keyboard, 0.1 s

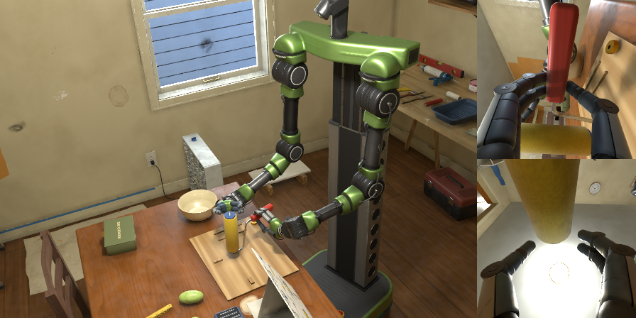R -137 1178 1577, 21 -44 -87, 98 4 22, 65, tips 0 -42 146, 12 40 146, -12 40 146. L -24 1272 1646, -68 -3 73, -2 100 2, 23, tips 0 20 144, 12 -20 146, -12 -20 146. Base. Camera 2166, -4 51 86, 100 8 0

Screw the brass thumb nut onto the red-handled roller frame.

R> d2 f2 w10 i1 q1 j3 x18 thumb 0 -3 0 index 0 5 0 middle 0 5 0 L> x15
